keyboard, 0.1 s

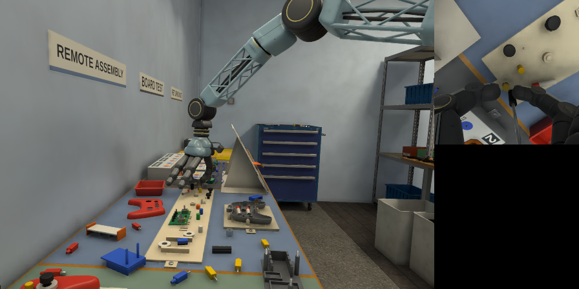R -62 269 1056, -2 100 -4, -62 -4 -78, 16, tips 0 -21 158, 30 125 157, 0 18 160, -30 125 157. Camera 1103, 0 11 99, 100 -3 0

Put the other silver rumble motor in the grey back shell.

> f4
